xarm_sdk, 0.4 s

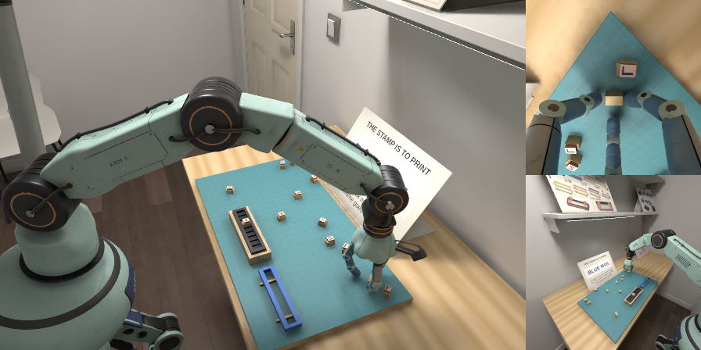R 570 -243 39, 0 1 -100, -98 -18 0, 33, tips 0 -25 147, 21 12 147, -21 12 147. Base. Camera 169 -698 755, 26 76 -60, 94 -35 -3
arm.set_servo_cartesian([569.7, -243.1, 39.2, -179.9, 0.3, -79.4])
arm.set_gripper_position(197)
arm.move_thumb(0.0, -24.6, 147.0)
arm.move_index(21.1, 12.2, 146.6)
arm.move_middle(-21.2, 12.2, 146.9)
base.move(0.0, 0.0, 0.0)

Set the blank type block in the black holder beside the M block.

arm.set_servo_cartesian([569.7, -243.2, 38.3, -179.9, 0.3, -79.4])
arm.set_gripper_position(134)
arm.move_thumb(0.0, -18.6, 147.0)
arm.move_index(17.1, 10.2, 146.6)
arm.move_middle(-16.2, 9.2, 146.9)
